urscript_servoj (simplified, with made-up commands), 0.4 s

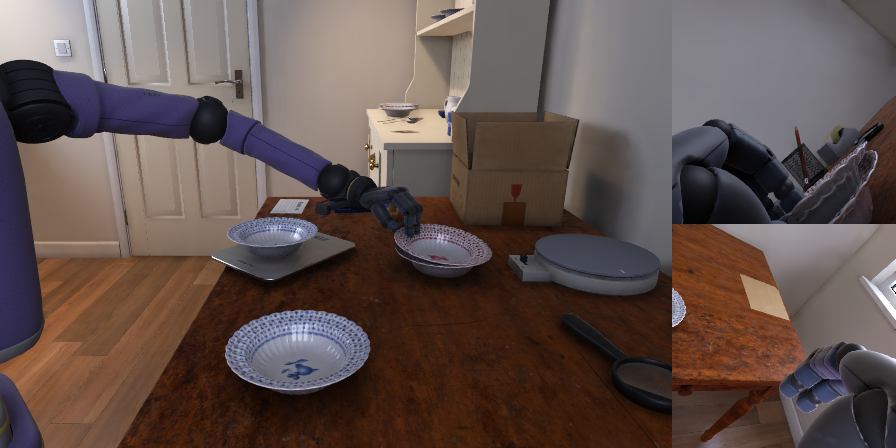R joints 141 1 -84 105 -89 96 -75, 407 73 291, 0 0 -100, 100 0 0, 83, tips 17 -11 104, 26 92 107, 7 92 107. L joints -32 80 23 67 31 29 54, 509 713 54, 70 4 -71, -71 -4 -70, 0, tips 17 -33 104, 26 -46 104, 7 -46 104. Torso joints 193. Camera 1003 59 331, -69 66 -31, 69 72 0
right: servoj([2.4530, 0.0134, -1.4665, 1.8396, -1.5469, 1.6725, -1.3147])
right: rq_move(0)
right: set_thumb([0.017, -0.011, 0.104])
right: set_index([0.026, 0.092, 0.107])
right: set_middle([0.007, 0.092, 0.107])
left: servoj([-0.5664, 1.3889, 0.4052, 1.1780, 0.5432, 0.5121, 0.9347])
left: rq_move(255)
left: set_thumb([0.017, -0.033, 0.104])
left: set_index([0.026, -0.046, 0.104])
left: set_middle([0.007, -0.046, 0.104])
set_torso([0.193])

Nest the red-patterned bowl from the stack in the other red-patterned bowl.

right: servoj([2.4530, 0.0128, -1.4663, 1.8385, -1.5467, 1.6727, -1.3153])
left: servoj([-0.5924, 1.3862, 0.4348, 1.1889, 0.5264, 0.4996, 0.9431])
left: set_thumb([0.018, -0.041, 0.101])
left: set_index([0.026, -0.042, 0.102])
left: set_middle([0.007, -0.044, 0.103])
